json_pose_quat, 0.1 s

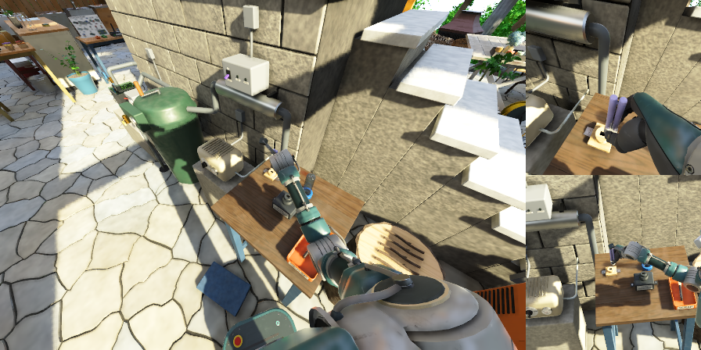R 665 -270 99, 41 24 -88, 50 -87 0, 9, tips 14 35 124, 24 59 125, 6 60 125, -10 40 61, -21 40 55. Base. Camera 129 -29 689, 63 -21 -75, -32 -95 0
{"arm": {"position": [0.665, -0.270, 0.099], "rotation": [0.063, -0.936, -0.251, -0.237], "gripper": 0.009, "thumb": [0.014, 0.035, 0.124], "index": [0.024, 0.059, 0.125], "middle": [0.006, 0.060, 0.125], "ring": [-0.010, 0.040, 0.061], "little": [-0.021, 0.040, 0.055]}, "base": [0.000, 0.000, 0.000]}

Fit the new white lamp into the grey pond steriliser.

{"arm": {"position": [0.623, -0.272, 0.118], "rotation": [0.062, -0.938, -0.246, -0.237], "gripper": 0.000, "thumb": [0.018, 0.062, 0.112], "index": [0.021, 0.045, 0.119], "middle": [0.005, 0.048, 0.119], "ring": [-0.010, 0.040, 0.059], "little": [-0.021, 0.041, 0.054]}}
